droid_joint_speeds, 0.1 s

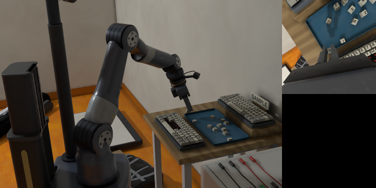R joints -52 36 81 -19 51 58, 432 379 52, 34 2 -94, 7 -100 1, 15. Torso joints 373. Camera 300 -1347 816, -4 93 -37, 100 2 -6

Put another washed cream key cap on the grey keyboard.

[0.22, -0.44, 0.56, 0.69, -0.54, -2.30, 0.89, 0.000]
